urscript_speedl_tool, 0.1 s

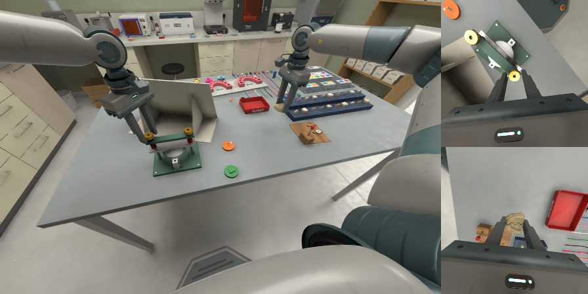R 282 375 590, 0 100 0, -24 0 97, 47. L -251 351 373, 0 100 0, -42 0 -91, 40. Camera 502, 0 74 67, 100 0 0

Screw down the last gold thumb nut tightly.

speedl(in_tool([0.000, 0.000, 0.000, 0.00, 0.00, 0.00]), a=5) # right
rq_move(180) # right
speedl(in_tool([0.000, 0.000, 0.000, -0.01, -0.01, 1.52]), a=5) # left
rq_move(175) # left
